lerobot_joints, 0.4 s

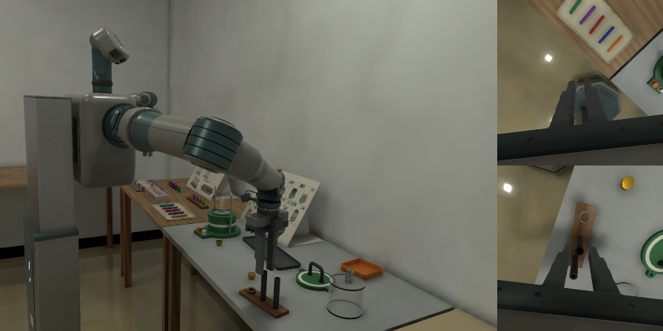R joints 68 95 -92 125 -103 69 -63, 349 -525 872, 0 0 -100, 99 10 0, 33. L joints 107 84 -93 131 100 -99 -90, 393 435 1077, 0 0 -100, 67 -74 0, 16. Torso joints 742. Base. Camera -354 -1345 1348, 60 78 -16, 80 -60 4
{"right_j1.pos": 67.8, "right_j2.pos": 94.7, "right_j3.pos": -92.0, "right_j4.pos": 125.4, "right_j5.pos": -103.0, "right_j6.pos": 69.3, "right_j7.pos": -62.8, "right_grip.pos": 26, "left_j1.pos": 107.0, "left_j2.pos": 83.7, "left_j3.pos": -93.4, "left_j4.pos": 131.3, "left_j5.pos": 100.5, "left_j6.pos": -99.0, "left_j7.pos": -89.6, "left_grip.pos": 13, "t1.pos": 742.0, "forward.pos": 0.0, "left.pos": 0.0, "turn_left.pos": 0.0}

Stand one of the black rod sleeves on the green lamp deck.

{"right_j1.pos": 65.2, "right_j2.pos": 93.1, "right_j3.pos": -94.2, "right_j4.pos": 123.7, "right_j5.pos": -105.9, "right_j6.pos": 65.3, "right_j7.pos": -61.8, "right_grip.pos": 26, "left_j1.pos": 107.0, "left_j2.pos": 83.7, "left_j3.pos": -93.4, "left_j4.pos": 131.3, "left_j5.pos": 100.5, "left_j6.pos": -99.0, "left_j7.pos": -89.6, "left_grip.pos": 13, "t1.pos": 742.0, "forward.pos": 0.0, "left.pos": 0.1, "turn_left.pos": 0.0}
